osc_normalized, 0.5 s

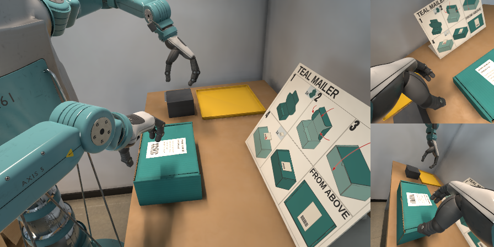R 364 39 180, -15 30 -94, 37 90 22, 70, tips 15 4 124, 21 89 125, 4 90 125. L 361 377 212, -18 -32 -93, -94 -22 25, 59, tips 15 -10 125, 21 -84 126, 4 -84 125. Base. Camera 603 -369 512, -26 82 -52, 96 25 -9

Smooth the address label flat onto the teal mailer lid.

[0.118, -0.593, 0.114, 0.022, 0.083, -0.406, -0.47, 0.000, 0.000, 0.000, 0.000, 0.000, 0.000, 0.000, 0.000, 0.000, 0.000, 0.000, 0.000, 0.000, 0.000, 0.000, -0.25, 0.000, 0.000, 0.000, 0.000, 0.000, 0.000, 0.000, 0.000, 0.000, 0.000, 0.000, 0.000]
